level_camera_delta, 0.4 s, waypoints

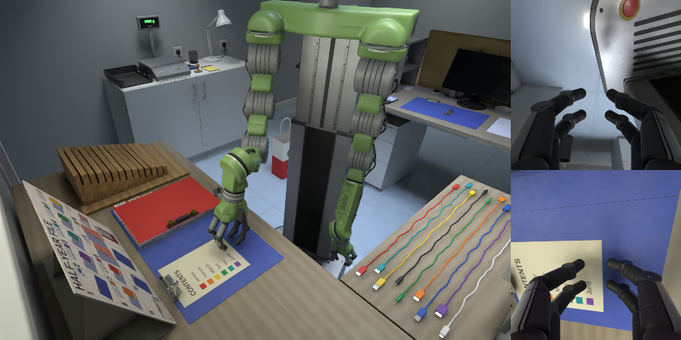R -75 690 668, -13 98 -11, 76 17 62, 30, tips 18 -23 146, 18 23 146, -18 23 147, -18 -23 146. L 420 1138 996, 26 94 23, -70 2 72, 29, tips 18 23 146, 18 -22 147, -18 -22 147, -18 22 147. Base. Camera 1576, 1 55 84, 100 -1 0

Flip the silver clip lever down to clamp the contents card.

R491492485493515502529t500483500i500518500m500518499r500482500 L500500500500500500501t500500501i500499500m500499500r500501500 B500500500
